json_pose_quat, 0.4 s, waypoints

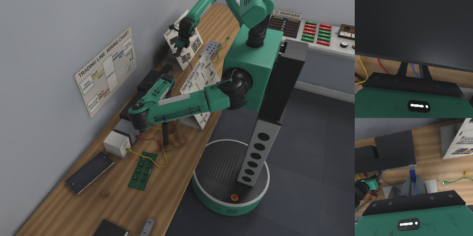R 500 -153 282, 26 1 -96, 0 -100 -1, 14. L 508 95 67, 23 0 -97, -1 -100 0, 30. Base. Camera -40 1067 1192, 27 -61 -75, -91 -40 -1
{"right": {"position": [0.500, -0.153, 0.282], "rotation": [0.003, -0.991, -0.001, -0.132], "gripper": 0.014}, "left": {"position": [0.508, 0.095, 0.067], "rotation": [0.001, -0.993, 0.006, -0.117], "gripper": 0.030}, "base": [0.000, 0.000, 0.000]}

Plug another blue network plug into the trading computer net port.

{"right": {"position": [0.502, -0.144, 0.280], "rotation": [0.000, -0.992, 0.005, -0.128], "gripper": 0.000}, "left": {"position": [0.517, 0.095, 0.142], "rotation": [0.001, -1.000, -0.001, -0.029]}}
